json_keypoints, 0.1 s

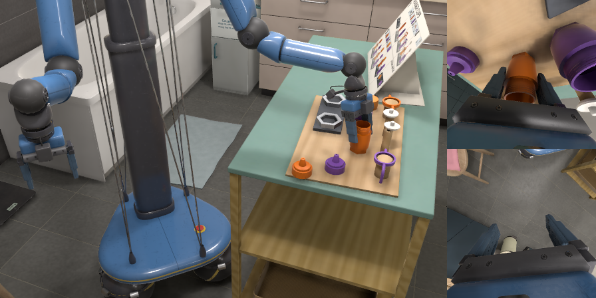R 481 -332 181, 0 0 -100, 0 100 0, 94. L 483 571 65, 28 9 -95, -28 96 0, 61. Base. Camera 1465 -259 886, -76 29 -58, 37 93 -2
{"right": {"points": [480.7, -332.4, 301.1, 480.6, -389.4, 181.1, 480.6, -275.4, 181.1]}, "left": {"points": [448.5, 561.0, 179.6, 471.1, 610.0, 65.0, 494.1, 532.5, 64.9]}, "base": [0.0, 0.0, 0.000]}

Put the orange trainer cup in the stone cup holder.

{"right": {"points": [481.0, -332.6, 300.8, 480.9, -389.6, 180.9, 480.9, -275.6, 180.8]}, "left": {"points": [448.4, 561.2, 179.7, 471.8, 607.4, 65.1, 493.1, 535.5, 65.0]}, "base": [-0.1, 0.1, 0.000]}
